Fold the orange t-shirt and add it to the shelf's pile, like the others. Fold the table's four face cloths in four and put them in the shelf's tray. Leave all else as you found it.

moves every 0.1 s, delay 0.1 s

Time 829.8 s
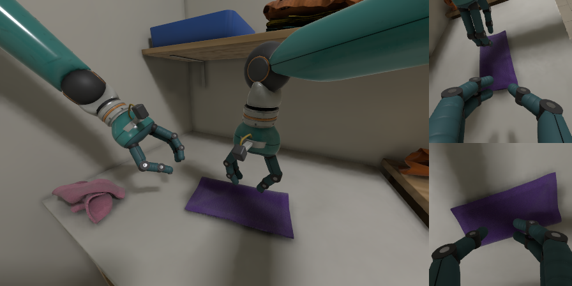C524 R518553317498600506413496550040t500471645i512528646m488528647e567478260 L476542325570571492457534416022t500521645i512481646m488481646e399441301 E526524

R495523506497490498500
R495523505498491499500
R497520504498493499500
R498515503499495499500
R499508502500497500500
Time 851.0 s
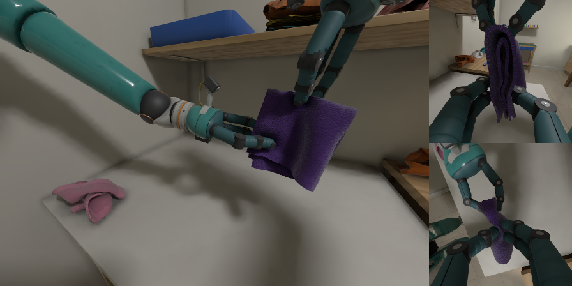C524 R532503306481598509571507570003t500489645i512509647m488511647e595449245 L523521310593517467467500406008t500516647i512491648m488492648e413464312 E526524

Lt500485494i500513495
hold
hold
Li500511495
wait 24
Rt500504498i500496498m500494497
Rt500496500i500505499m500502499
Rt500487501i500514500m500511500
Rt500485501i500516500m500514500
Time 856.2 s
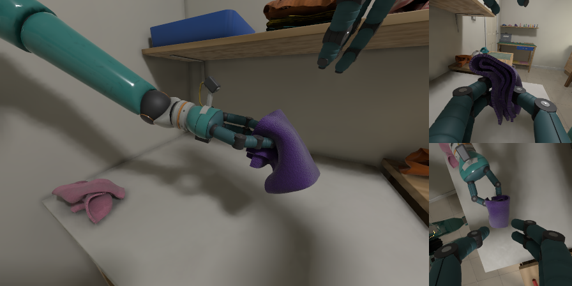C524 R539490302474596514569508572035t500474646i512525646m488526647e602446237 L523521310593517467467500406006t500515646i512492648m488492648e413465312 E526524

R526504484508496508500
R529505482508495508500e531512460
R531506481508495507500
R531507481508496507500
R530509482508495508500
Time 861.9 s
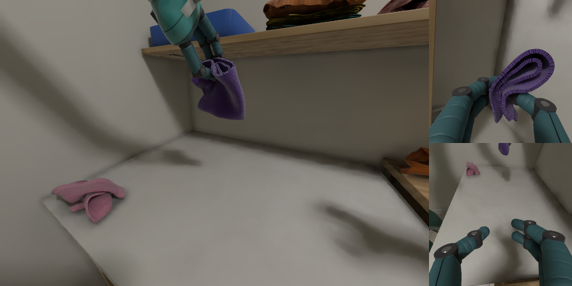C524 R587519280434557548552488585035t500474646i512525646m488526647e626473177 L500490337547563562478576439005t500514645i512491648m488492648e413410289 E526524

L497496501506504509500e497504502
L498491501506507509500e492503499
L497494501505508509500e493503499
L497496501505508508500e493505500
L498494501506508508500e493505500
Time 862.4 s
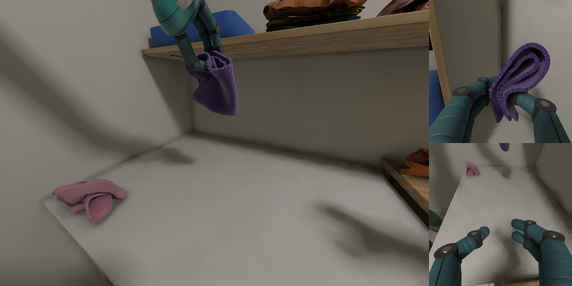C524 R586520279434557548552489585035t500474646i512525646m488526647e626474177 L499487338543563565460578451005t500514645i512491648m488492648e410413290 E526524

L498495501505508509500e493504500
L499493501505508509500e493504500
L498496501505508509500e494505501
L498497500505508509500e494505501
L499494500506508508500e492504500
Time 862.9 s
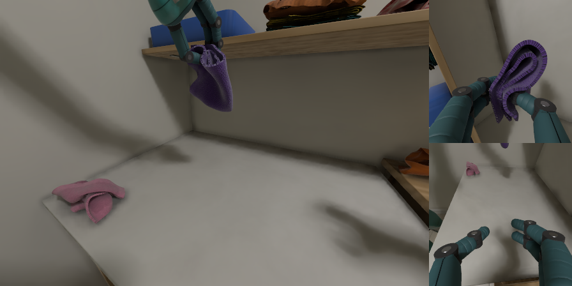C524 R586520280433557548552489585035t500474646i512525646m488526647e626473177 L498484339542563565441573466005t500514645i512491648m488492648e406415290 E526524

L498496500505508509500e493505501
L498497500505508509500e494506502
L499497501505508509500e495507503
L499495501505508509500
L498497500505508509500
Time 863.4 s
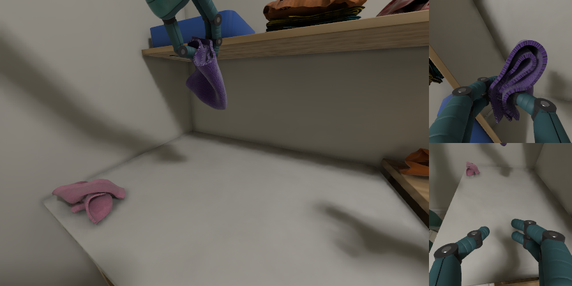C524 R586520280434557548552489585035t500474646i512525646m488526647e626474177 L497482339541564565426565483005t500514645i512491648m488492648e403418291 E526524

L499495500506508508500e497501499
L499497500505508508500e496504501
L499497500505508509500e496505502
L498495500505508509500
L499497500505508509500
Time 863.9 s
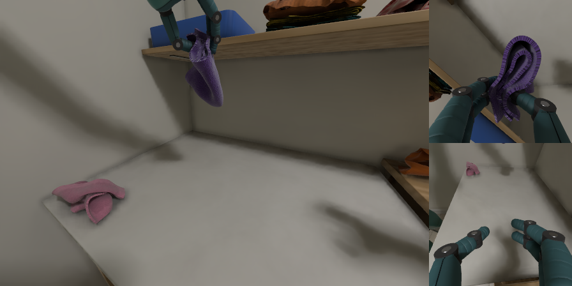C524 R586520280434557548552489585035t500474646i512525646m488526647e626474177 L496480339541564565415552502004t500514645i512491648m488492648e402419290 E526524

L499496500506508509500
L499497500505508509500
L499497500505508509500
L499497501505509509500
L499496500505509509500
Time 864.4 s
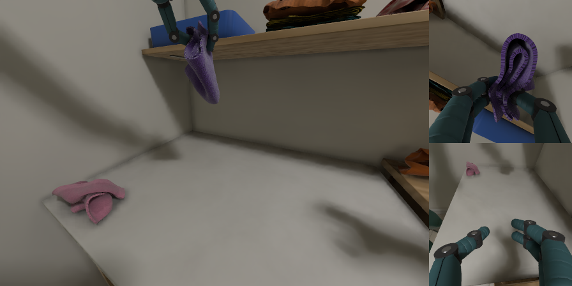C524 R586520280434557548552489585035t500474646i512525646m488526647e626474177 L495478339540565565409536520004t500514645i512491648m488492648e402418289 E526524

L499496500505508508500e496504501
L498497500505508508500
L498497500505507508500
L499498500503504505500
L500499500501502502500
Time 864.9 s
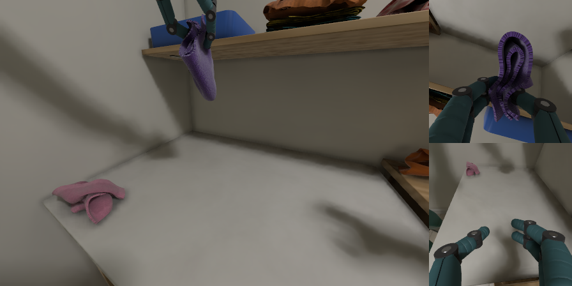C524 R586520280434557548552489585035t500474646i512525646m488526647e626474177 L494477339539564566409520535004t500514645i512491648m488492648e401419289 E526524

hold
L500500500
hold
hold
hold
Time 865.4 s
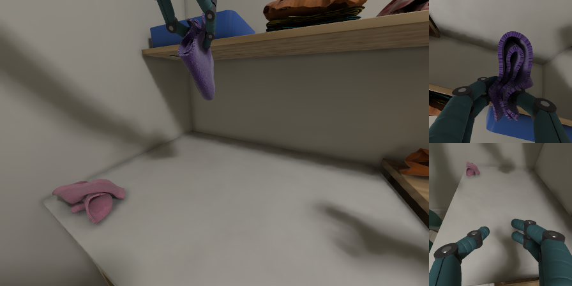C524 R586520280434557548552489585035t500474646i512525646m488526647e626474177 L494477339539565565409519536004t500514645i512491648m488492648e400419289 E526524

L499498500503503504500
L499496500505507508500
L499496500505508509500
L498496500505508509500
L498496501505508509500
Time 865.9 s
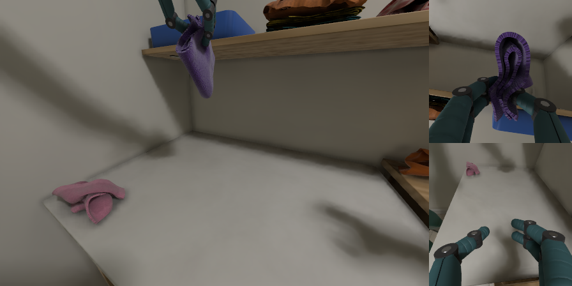C524 R586520280434557548552489585035t500474646i512525646m488526647e626474177 L494475339538564566411506546004t500514645i512491648m488492648e400418288 E526524

L498496501505508509500
L498496500506507509500e498503501
L498496500506507509500e498503501
L499497500506508509500e499501500
L499495500506508509500
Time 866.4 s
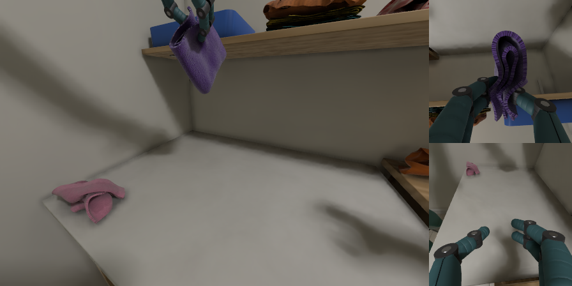C524 R586520280433557548552489585035t500474646i512525646m488526647e626473177 L493473339537564567419486557004t500514645i512491648m488492648e399418288 E526524

L498498500505507509500
L498497501505507509500
L498497501506508509500
L498497500506508509500
L498497500505507509500
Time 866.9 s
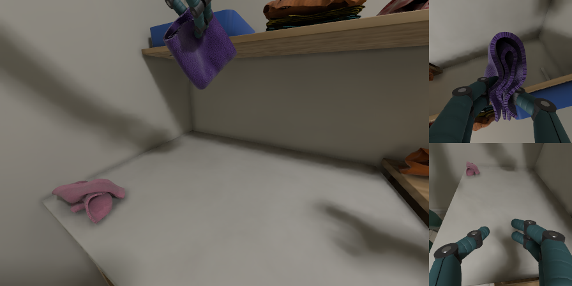C524 R586520280434557548552489585035t500474646i512525646m488526647e626474177 L492471340536563569432467566004t500514645i512491648m488493648e399417287 E526524

L499497500505507509500
L499497500506508509500
L498497500506508509500e498504501
L498497501505507509500
L498497501505507509500
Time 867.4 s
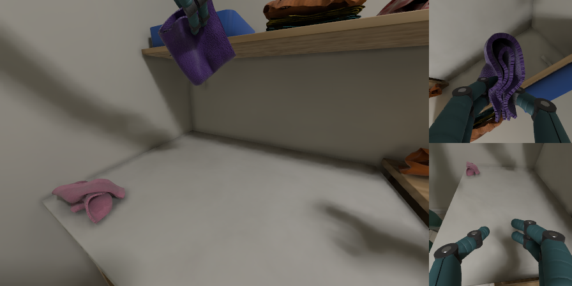C524 R586520280434557548552489585035t500474646i512525646m488526647e626474177 L491469340535561571449449569004t500514645i512491648m488493648e398418287 E526524

L498497500506508509500
L498496500506508509500
L498496500505507509500
L498496501505507509500
L499496501506508509500
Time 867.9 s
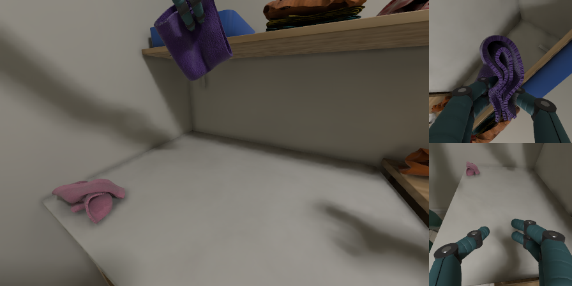C524 R586520280434557548552489585035t500474646i512525646m488526647e626474177 L490467340535560572469435569004t500514645i512491648m488493647e397418286 E526524

L499496500506508509500
L498496500506507509500
L498495500505507509500e496506502
L499495500505508509500
L498496501506508509500
